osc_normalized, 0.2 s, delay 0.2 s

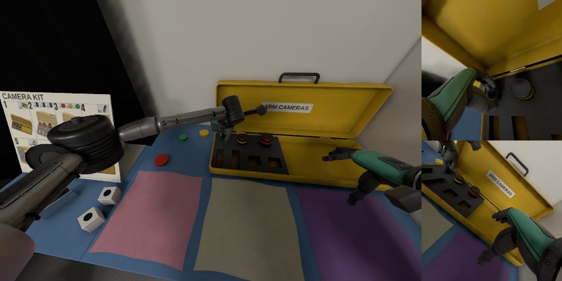R 438 -287 868, 21 5 -98, 96 15 21, 96, tips 15 -12 123, 21 106 124, 4 106 125, -13 107 122, -28 104 102. L 636 28 808, 1 0 -100, -94 -35 -1, 26, tips 14 -25 124, 24 -65 125, 6 -66 126, -10 -43 55, -22 -42 51. Base. Head 8 30. Camera 190 13 1208, 72 12 -69, 14 -99 -3

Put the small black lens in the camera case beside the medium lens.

[0.000, 0.000, 0.000, 0.000, 0.000, 0.000, -1.00, 0.000, 0.000, 0.000, 0.000, 0.000, 0.000, 0.000, 0.000, 0.000, 0.000, 0.000, 0.000, 0.000, 0.000, 0.000, 0.000, 0.000, 0.000, 0.000, 0.000, 0.000, 0.32, -0.001, 0.026, 0.001, 0.001, -0.027, 0.001, 0.000, -0.024, 0.001, 0.000, 0.004, 0.007, 0.000, 0.000, 0.000, 0.000, 0.000, 0.000, 0.000, 0.000]
